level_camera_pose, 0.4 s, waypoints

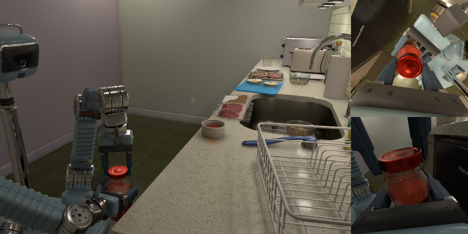R -166 501 733, 35 17 92, 94 0 -35, 79. L -171 426 718, 0 100 0, -99 0 -13, 59. Camera 1315, 0 33 94, 100 -1 0
R459625433535517592594500465079 L457607430500600500401500487059

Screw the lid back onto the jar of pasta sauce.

R459625433535517592594500465069 L457607430500600500404500528049
